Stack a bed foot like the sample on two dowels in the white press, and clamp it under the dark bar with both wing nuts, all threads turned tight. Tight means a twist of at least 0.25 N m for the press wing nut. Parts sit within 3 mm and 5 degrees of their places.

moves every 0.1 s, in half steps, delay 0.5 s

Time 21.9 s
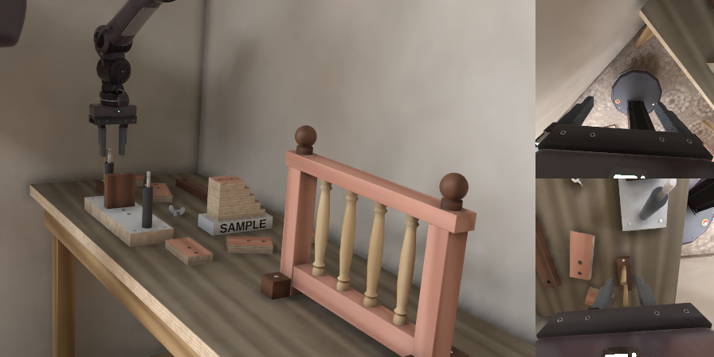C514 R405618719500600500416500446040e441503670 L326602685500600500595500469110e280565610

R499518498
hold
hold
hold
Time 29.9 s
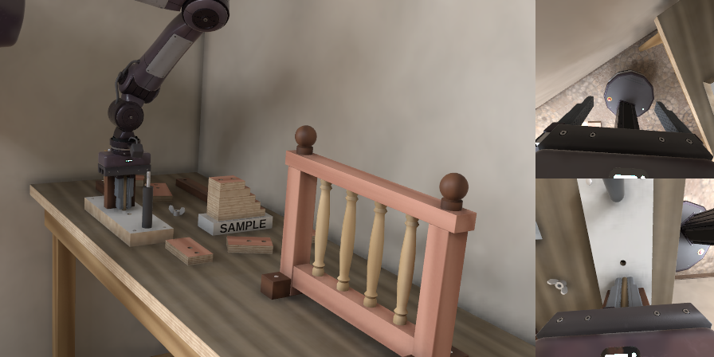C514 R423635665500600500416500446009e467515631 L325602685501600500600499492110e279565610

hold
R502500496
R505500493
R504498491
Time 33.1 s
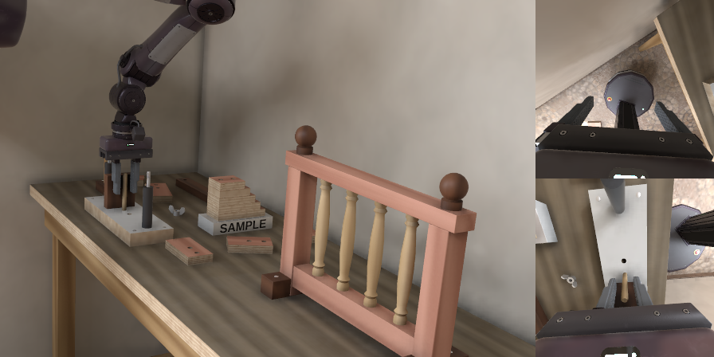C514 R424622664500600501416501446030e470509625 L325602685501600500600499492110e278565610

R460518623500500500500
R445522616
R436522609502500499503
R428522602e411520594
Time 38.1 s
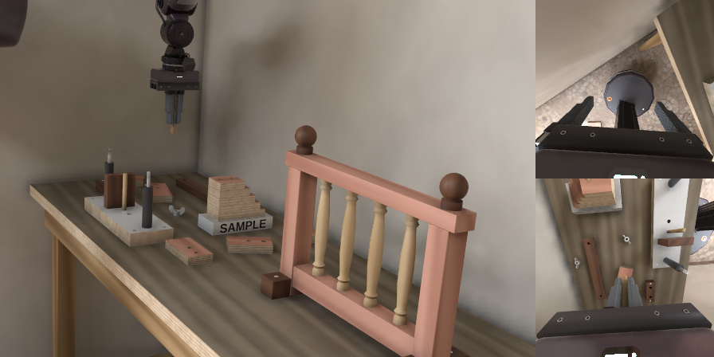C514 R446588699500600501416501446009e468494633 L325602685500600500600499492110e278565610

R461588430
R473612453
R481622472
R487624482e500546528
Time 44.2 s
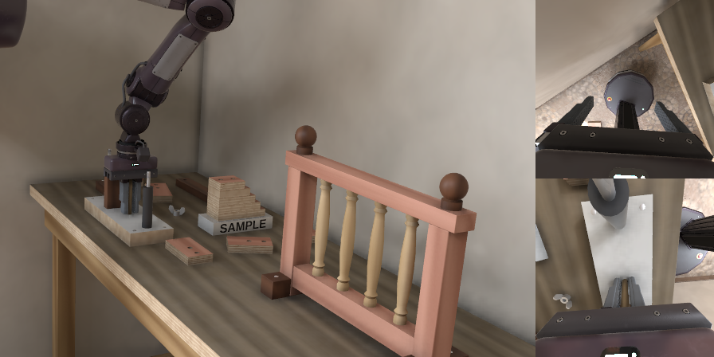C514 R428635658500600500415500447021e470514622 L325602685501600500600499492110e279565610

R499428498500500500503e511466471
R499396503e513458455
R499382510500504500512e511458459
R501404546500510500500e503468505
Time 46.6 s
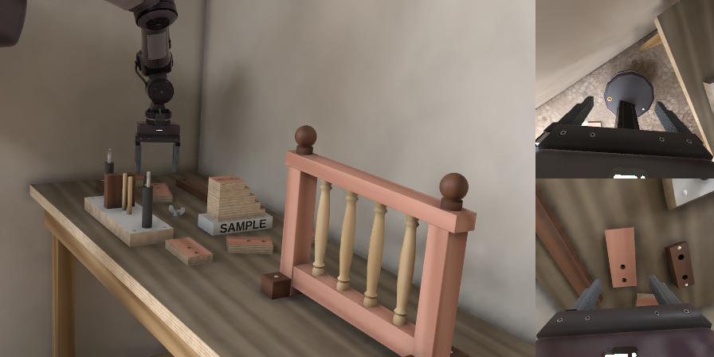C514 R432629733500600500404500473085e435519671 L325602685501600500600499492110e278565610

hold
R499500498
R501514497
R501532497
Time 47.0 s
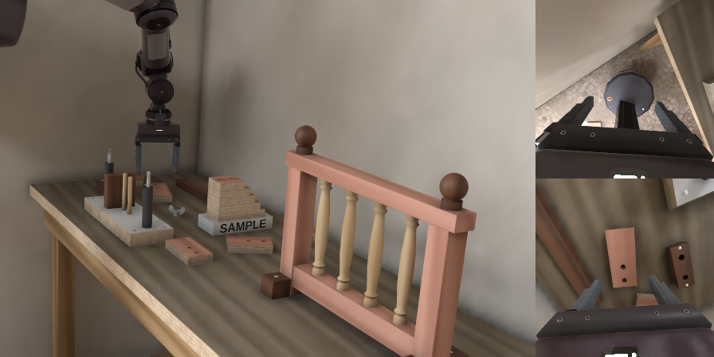C514 R432629734500600500404500473085e435519671 L325602685501600500600499492110e278565610

R501540497
R501540497500500500460
R499534498503500501460
R498524497502500499460
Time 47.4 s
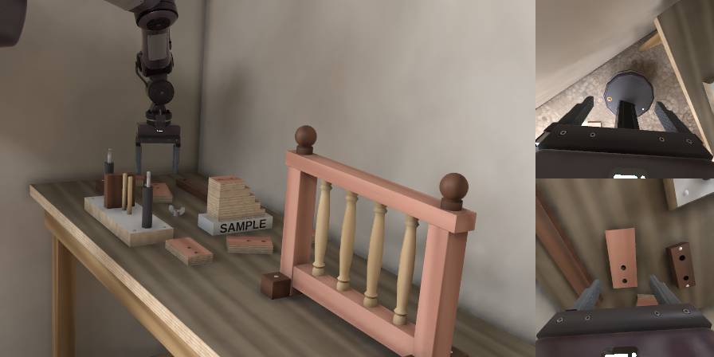C514 R432629733500600500404500473085e435519671 L325602685501600500600499492110e278565610

R500512496
R498502497500500500500
R500498496500500500460
R501498497500500500460
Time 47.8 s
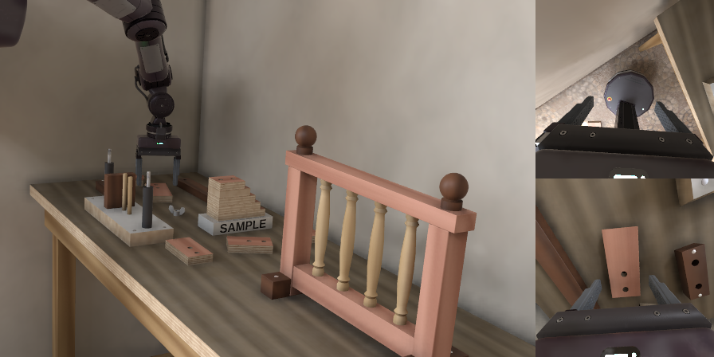C514 R433639733500600500404500473085e429525672 L325602685501600500600499492110e278565610

R501498497500500500490
R498498497500500500490
R498498497500500500490
hold
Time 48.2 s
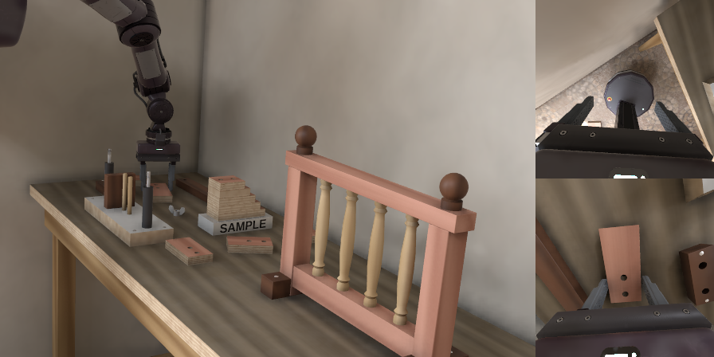C514 R433642733500600500404500473056e426528672 L325602685501600500600499492110e278565610

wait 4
R499474482500496500500
R499450463500492500500
R502438441500490500500
R499440419498486501500e598470434
R499440408501484502500
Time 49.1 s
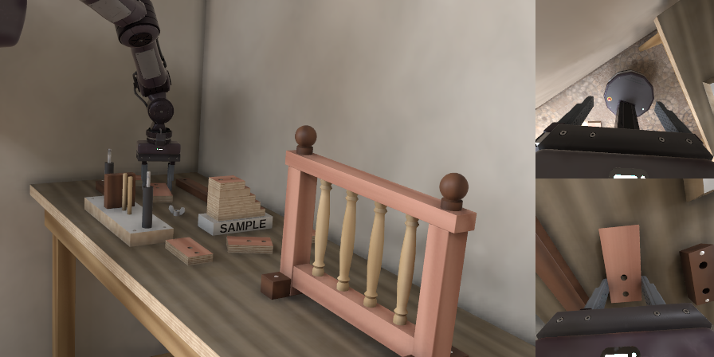C514 R433642733500600500404500473055e425529672 L325602685501600500600499492110e278565610

R499438392500482500500
R498436381498480501500
R497438376498480501500
R499440375498484501500e549460406
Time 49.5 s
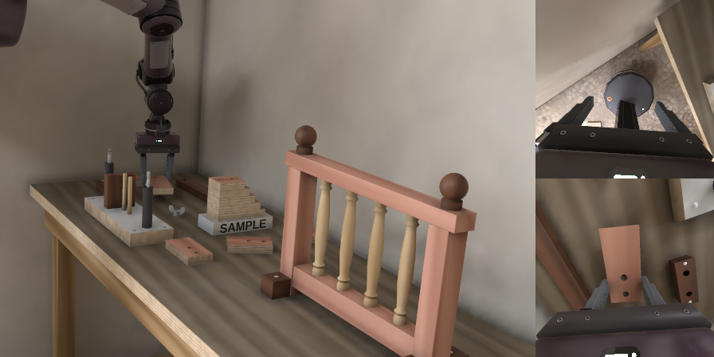C514 R433633726501600500405501468055e442520666 L325602685501600500600499492110e278565610

R498442378498488501500
R496448391498492501500
R495460417
R498474448
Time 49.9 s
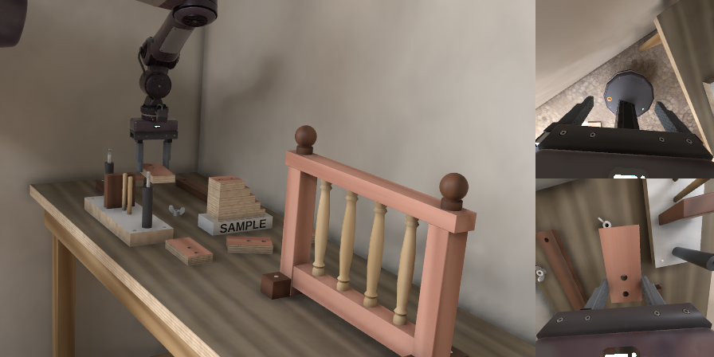C514 R433620704500600501410501456055e461513646 L325602685501600500600499492110e278565610

R499490478
R497498495
hold
hold
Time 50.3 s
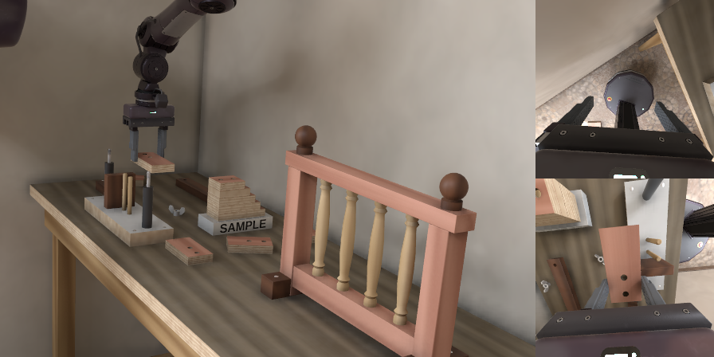C514 R434609680500600501415500448055e471505623 L325602685501600500600499492110e278565610

hold
hold
hold
hold
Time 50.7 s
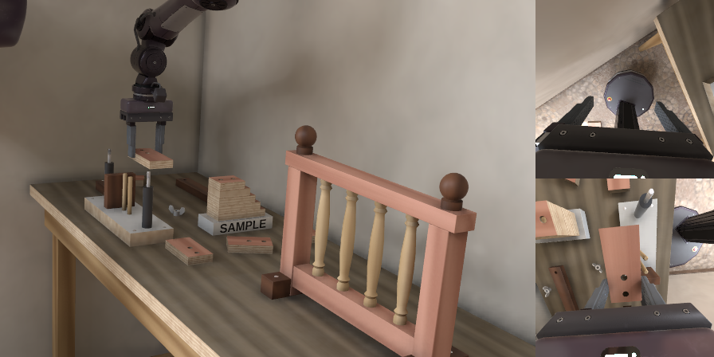C514 R433604671500600500415500447055e472504616 L325602685501600500600499492110e279565610

hold
hold
R483504480499500498500
R470510460499498498500
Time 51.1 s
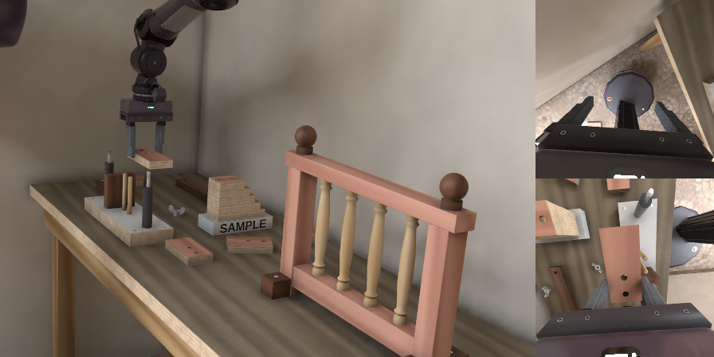C514 R433604671500600500415500447055e472504616 L325602685501600500600499493110e278565610

R467514455
R470516460
R478518474500498500500
R487520486
R495516496
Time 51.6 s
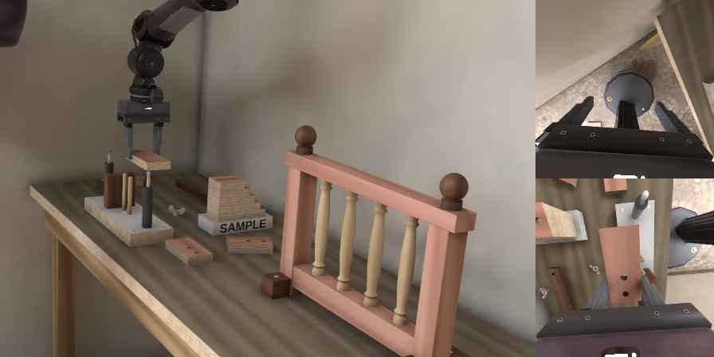C514 R431605668500600500415500447055e472505616 L325602685500600500600499492110e279565610

R497512499
R499510498
R498508497
R497504499
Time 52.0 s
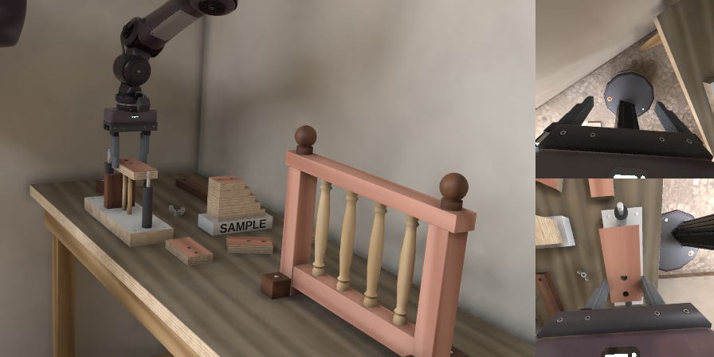C514 R426609661500600500416500446055e472506614 L325602685501600500600499492110e279565610

hold
hold
hold
hold
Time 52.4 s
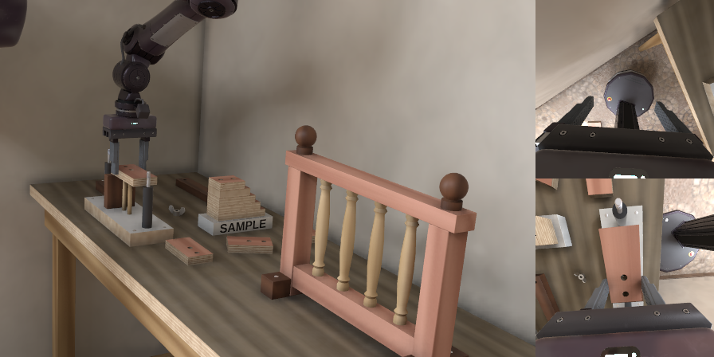C514 R426613661500600500416500446055e472508615 L325602685501600500600499492110e279565610

hold
hold
R497498499
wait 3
R496516498
R496536498e497510518
R497546499502502499500e496512521
R498546501
R499548498500502500500
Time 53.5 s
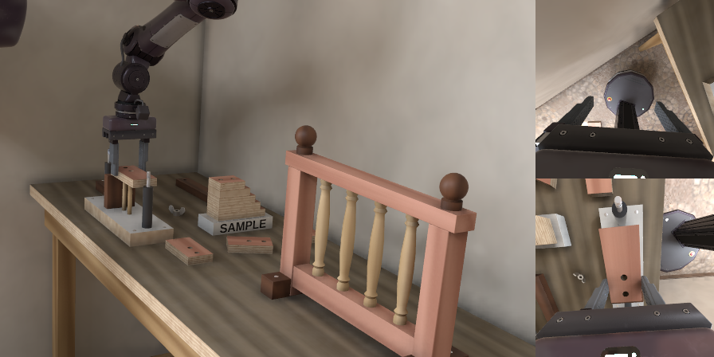C514 R426613661500600500416500446055e472508616 L325602685501600500600499492110e279565610

R496546498
R496542498
R497534499
R497520499
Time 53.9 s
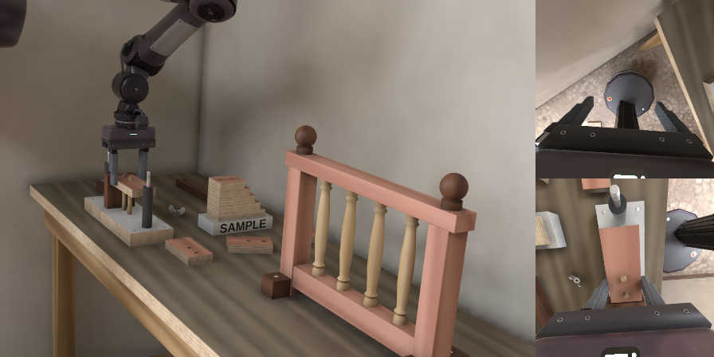C514 R426620661500600500416500446055e471510619 L325602685501600500600499492110e279565610

R499510498500502500519
hold
R497500499
hold
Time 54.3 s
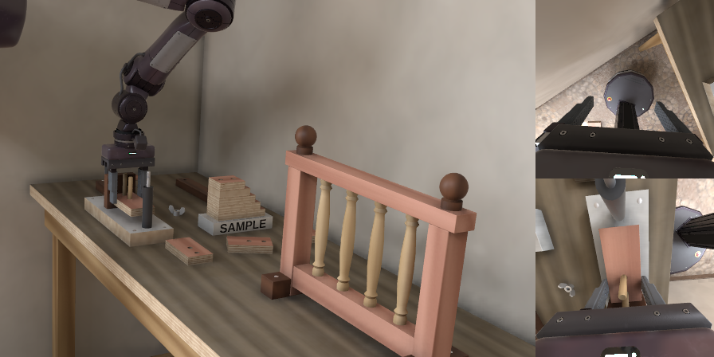C514 R426629661500600500415500447055e470515622 L325602685501600500600499492110e279565610

hold
hold
hold
hold
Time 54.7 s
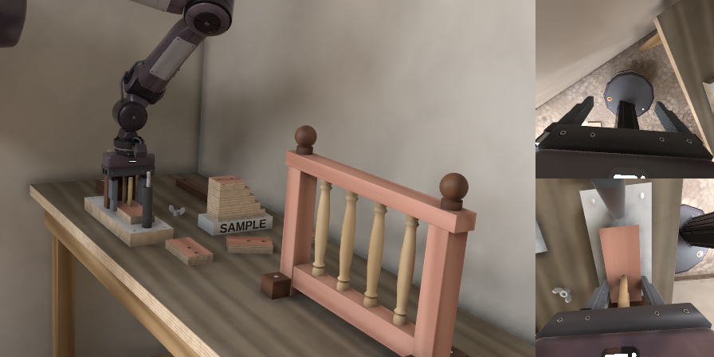C514 R426634661500600500415500448055e469516623 L325602685501600500600499492110e279565610

R499470498
R499438498
R506408503
R515392505e513452462
R529386511e511450456
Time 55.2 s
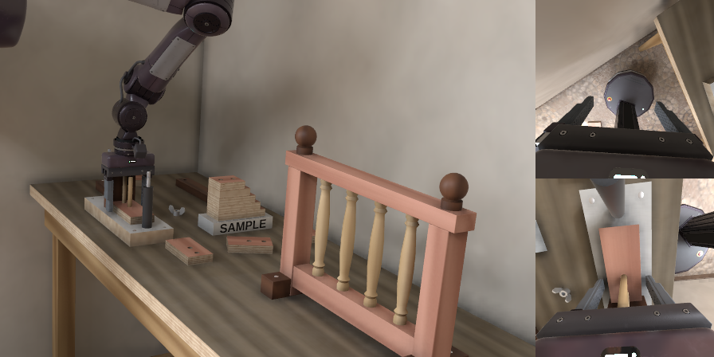C514 R426634661500600500415500448074e469516623 L325602685501600500600499492110e279565610

R547390517
R562404524
R571422526
R564446523
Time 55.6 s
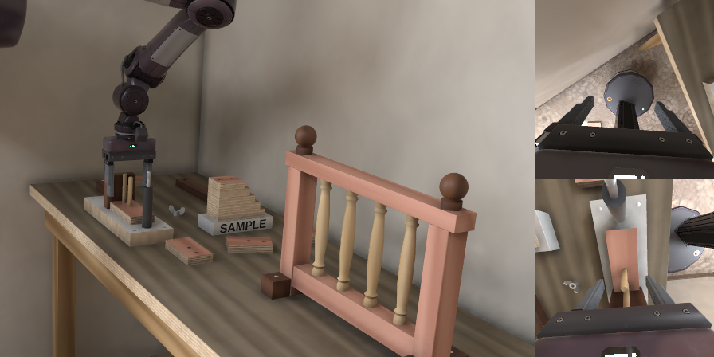C514 R427622662500600500415500448074e471511618 L325602685501600500600499492110e279565610

R548466518
R525482511
hold
hold
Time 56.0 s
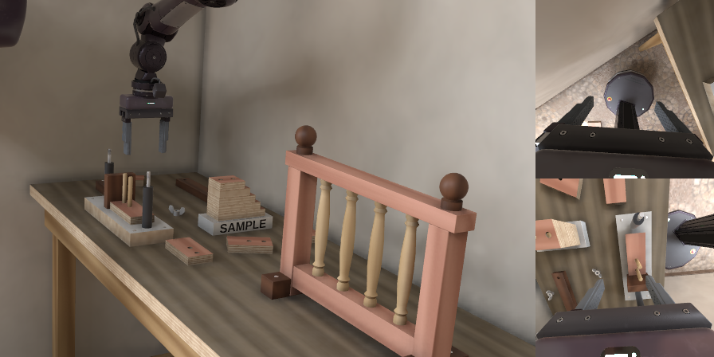C514 R436599665500600500415500448074e472502608 L325602685501600500600499492110e279565610

hold
hold
B500500499
B496496490
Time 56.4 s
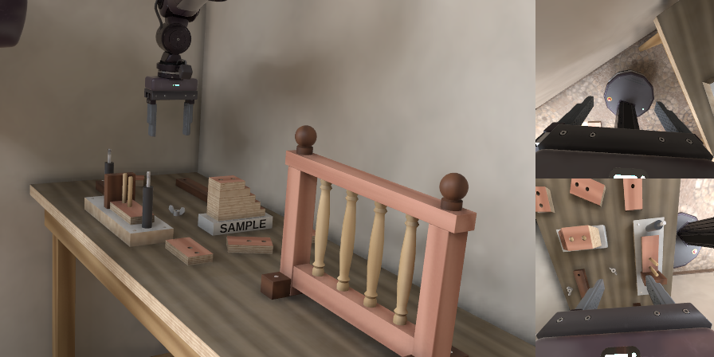C514 R448591669500600500415500448074e472500605 L325602685500600500600499492110e279565610

B488489473
B481483456
B476479444
B474477440
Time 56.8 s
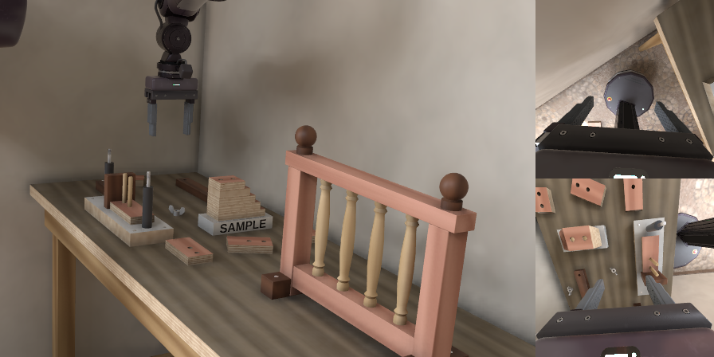C514 R447591669500600500415500448074e472500605 L325602685501600500600499492110e279565610

B476479445
B481484456
B488490472
hold
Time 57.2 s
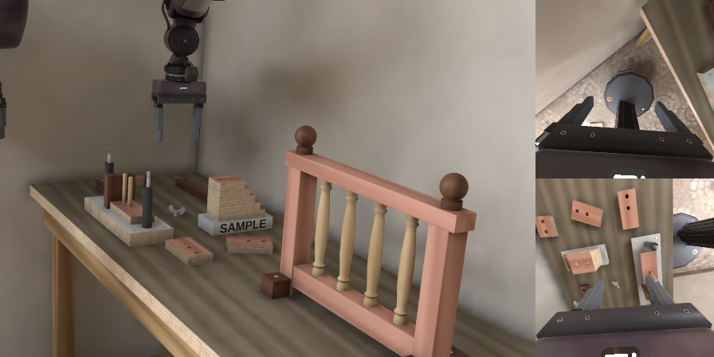C514 R455591652500600499410500456074e474500589 L335602679501600499599499483110e281565609

hold
hold
hold
hold
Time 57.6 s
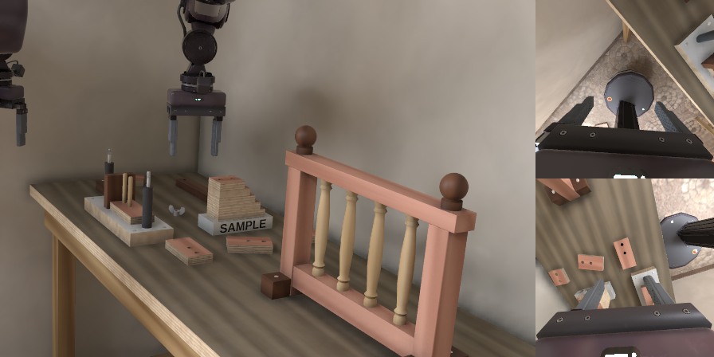C514 R466591621500600500405500470074e474500554 L351601666500600500595500469110e287565606

hold
hold
hold
hold
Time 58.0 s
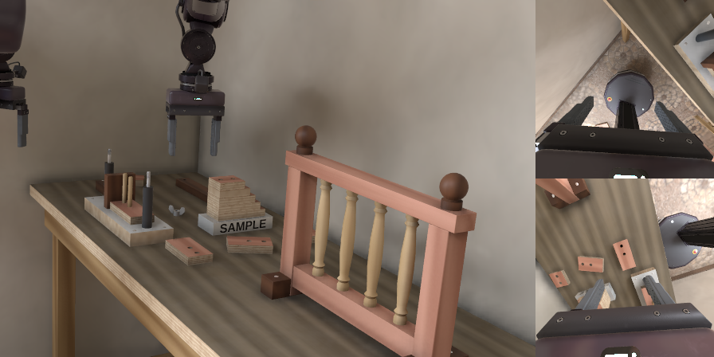C514 R465591621500600500404500471074e474500551 L351602667501600499595499467110e288565605

hold
R500526494500488500503
R501558487500476500505
R503586483500472500500
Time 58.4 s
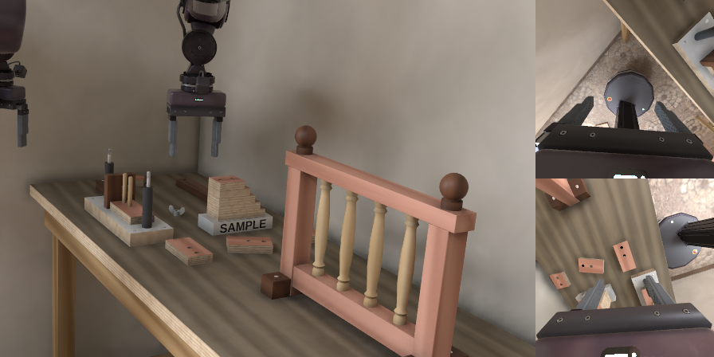C514 R466591619500600500404500471074e473500550 L352602665500600500594500467110e287565606

R506604480501472499508
R506612480501478499500
R504606482500488500503
R504584484500494500500
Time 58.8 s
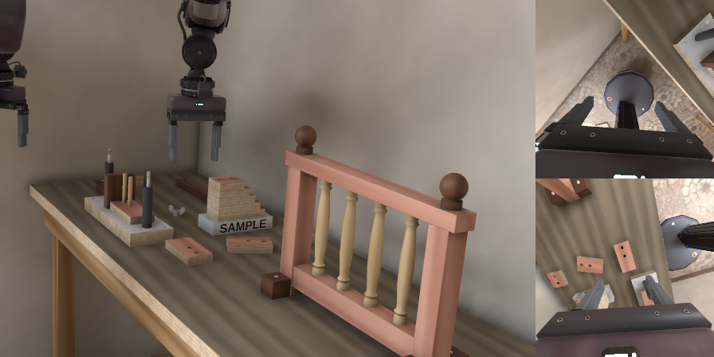C514 R466593619500600500405500468074e473501551 L352602666500600500594499467110e287565606

R501558487501498499500e503514520
R499528493
hold
hold
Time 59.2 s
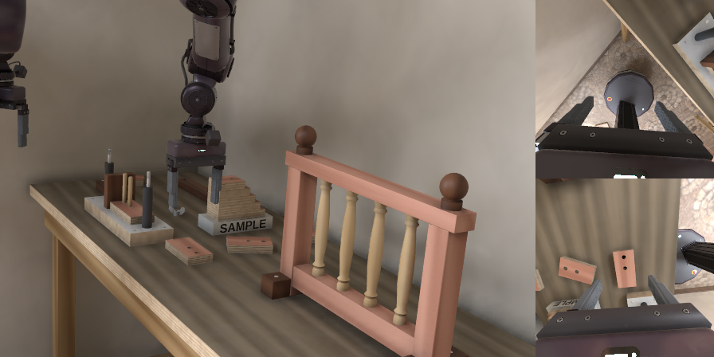C514 R468615615500600500413500450082e474506554 L352602666500600500594499467110e287565606

hold
R500516500
R501534501
R499542501
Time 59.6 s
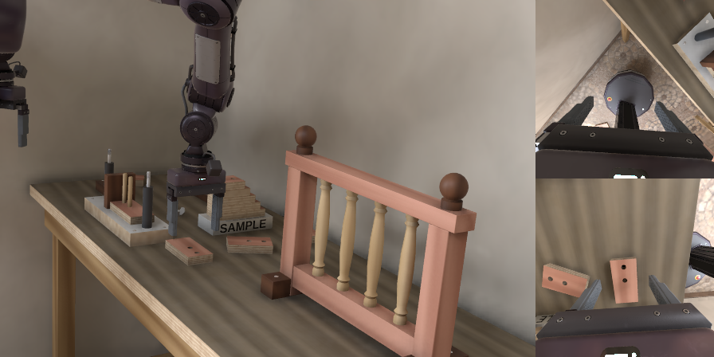C514 R469629613500600500415500448085e475509558 L352602666500600500594499467110e287565605

R499540501501500501460
R497534500501500501460
R499526499500500500460
hold
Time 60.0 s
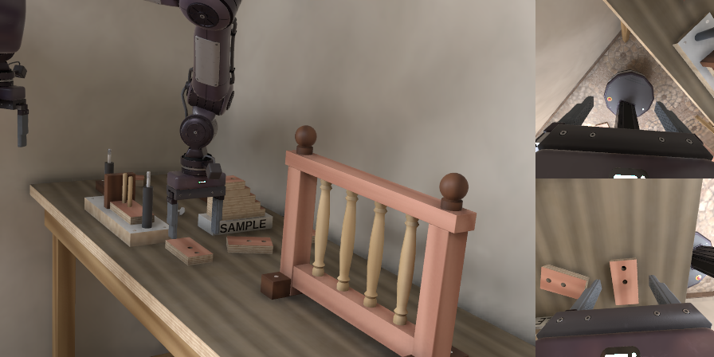C514 R469632613500600500415500448085e475510559 L352602666500600500594499467110e287565606

R497502500
R497498500501502499460
R499498499500502500460
R499498499500500500490
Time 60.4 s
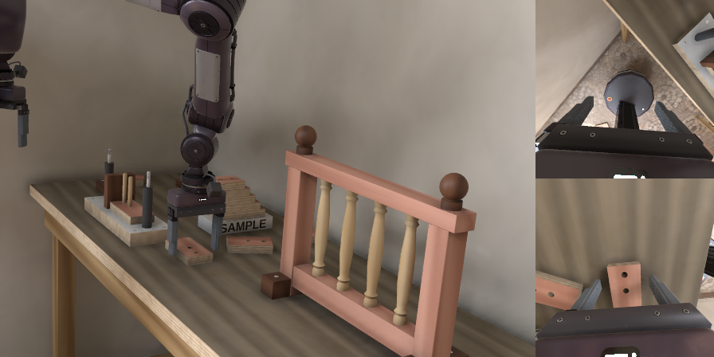C514 R469640613499600500415500448085e475514563 L352602666500600500594499467110e287565606

R497498500500500500490
R497498500500500500490
hold
hold
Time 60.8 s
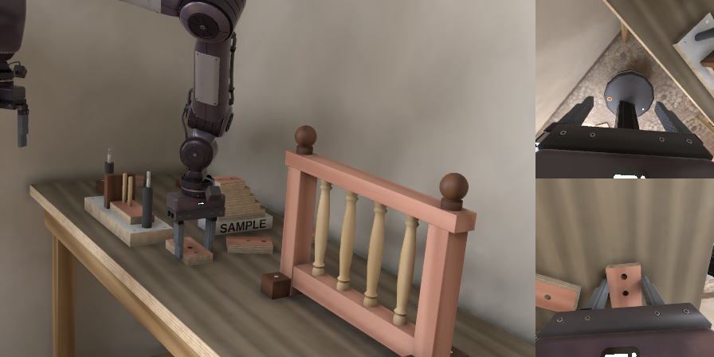C514 R469642613500600500414500448055e475515564 L352602666500600500594499467110e287565606

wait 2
R499476499500478497500
R499452501500452497500
R497432506499430499500
R494424511500414500500e503464486
R494420523500402500500e503466492
R493424535500396500500e503474508
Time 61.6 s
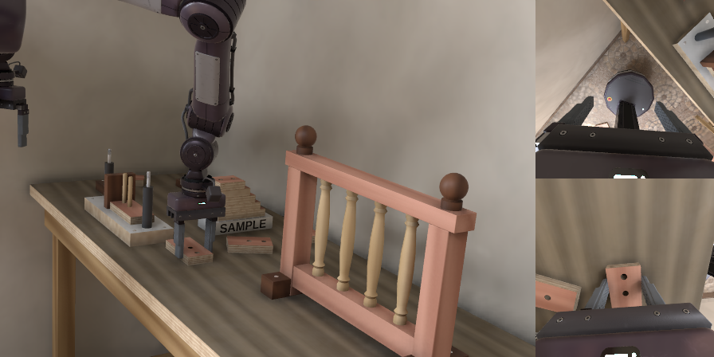C514 R469642613499600500414500448055e475515564 L352602666500600500594499467110e287565606

R490436552497392500500e509476534
R487450567499390499500
R485464578500388500500
R479476581500388500500
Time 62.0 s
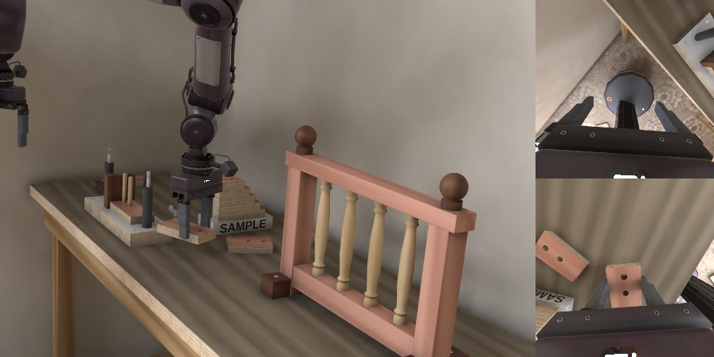C514 R469628615501600500450501414055e475508560 L352602666500600500594499467110e287565606

R468482578500390500500e500484585
R458482574500390500500
R451482569500392500500
R444482565500396500500
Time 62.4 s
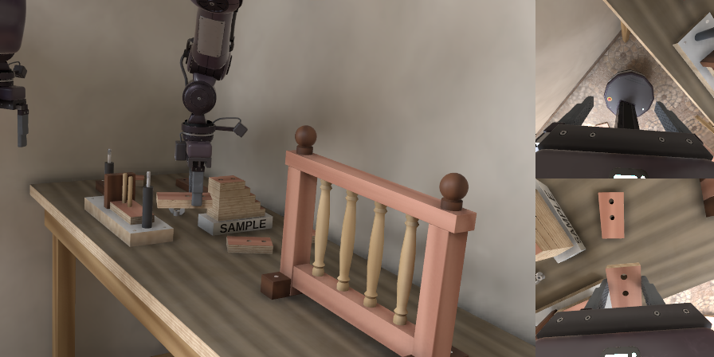C514 R467616623501600500519500402055e477503565 L352602666500600500594499467110e288565606

R439482561500402500500
R438484557500410500500e475478579
R441484551500428500500e473482569 Le504502501
R448486541500450500500
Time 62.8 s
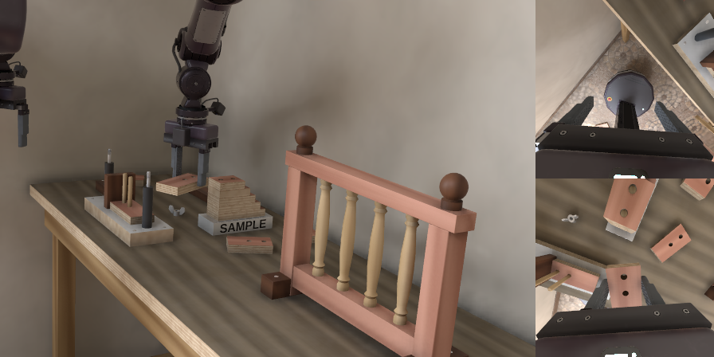C514 R461610643500600500591500459055e477500583 L352602666500600500594499467110e287565606

R459490530500476500500
R473490521
R484496507500500500500
hold
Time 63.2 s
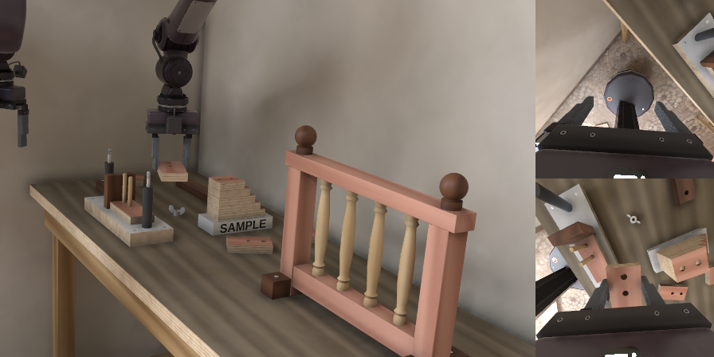C514 R449607657500600500595500532055e472497600 L352602666500600500594499467110e287564606

hold
hold
hold
hold
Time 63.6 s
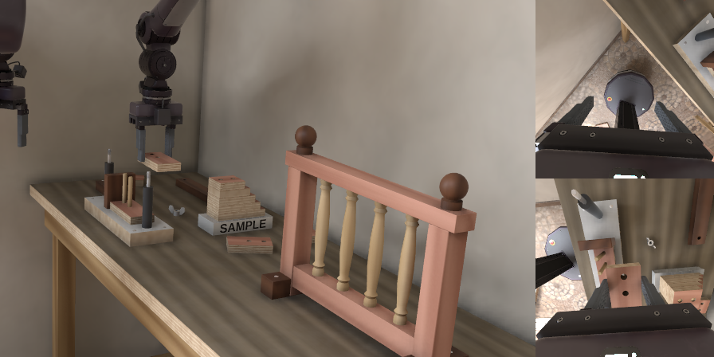C514 R440605664501600500585500553055e468495609 L352602666501600500594499467110e287565605

hold
hold
hold
hold
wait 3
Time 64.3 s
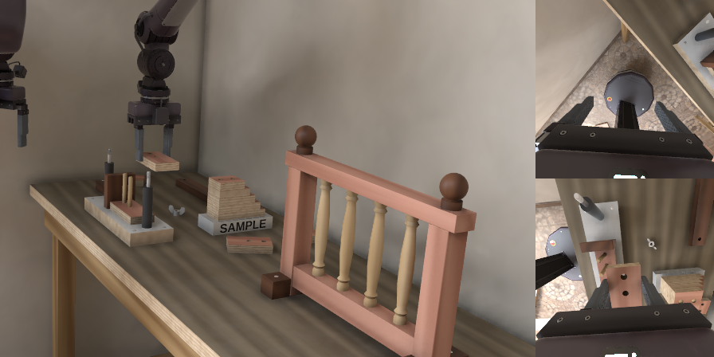C514 R439605665501600500585500553055e468496609 L352602666501600500594499467110e287565605

R475504494500498500500
R449510489500496500500
R441512486500494500500
R446514486
R463518492
R480522494
R493518496
R497512497
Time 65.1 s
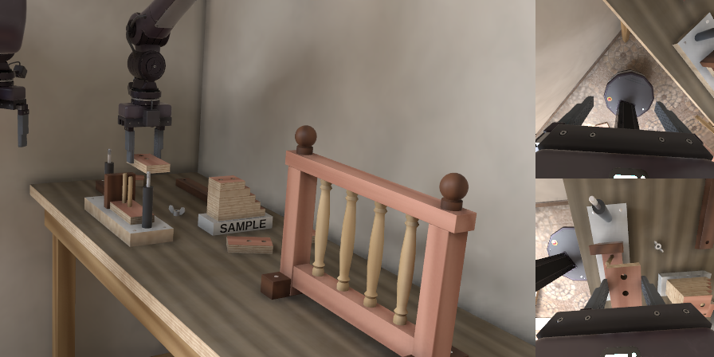C514 R432606663500600500584500555055e467497611 L352602666500600500594499467110e287565605

R499510499
R499510499
R499506499
hold
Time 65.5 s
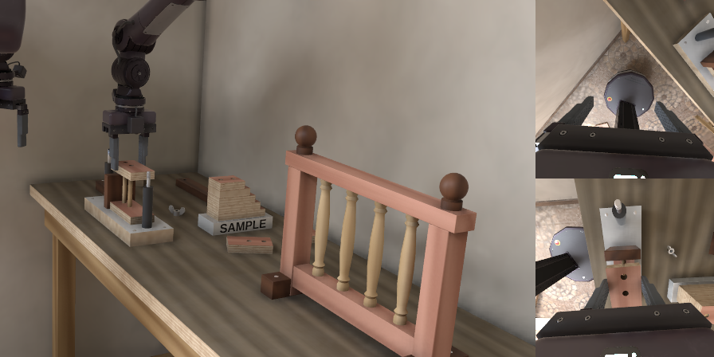C514 R426611662500600500583500556055e465500615 L352602666501600500594499467110e287565606

hold
R499518499
R499538499
R500548497500502500500
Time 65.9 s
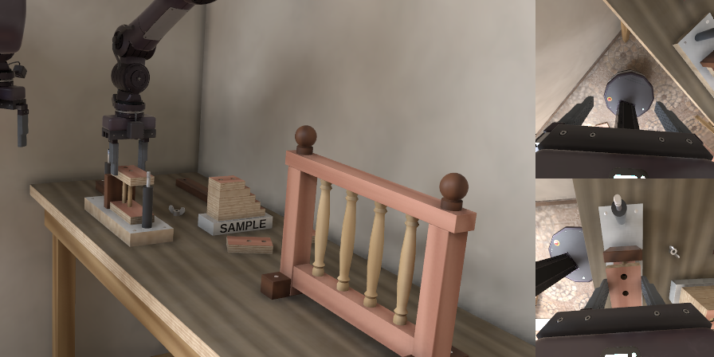C514 R426613662500600500583500555055e465502615 L352602666501600500594499467110e287565605

R500550497
R499546496
R497538497501502499500
R499524499
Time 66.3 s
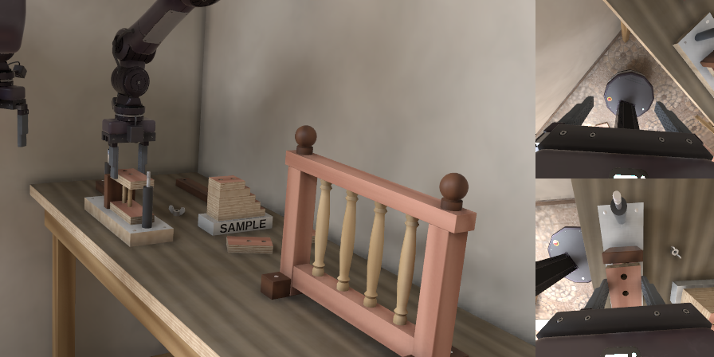C514 R426615662500600500583500555055e464503616 L352602666501600500594499467110e287565605

R499510499500500500519
R499502499
R499500499
hold
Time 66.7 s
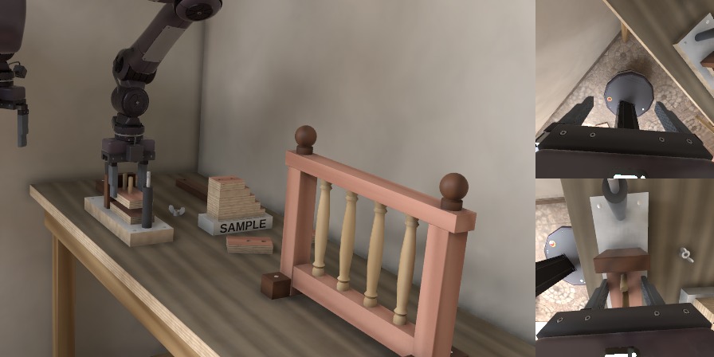C514 R426626661500600500584500555055e462510617 L352602666501600500594499467110e287565605

hold
hold
hold
hold
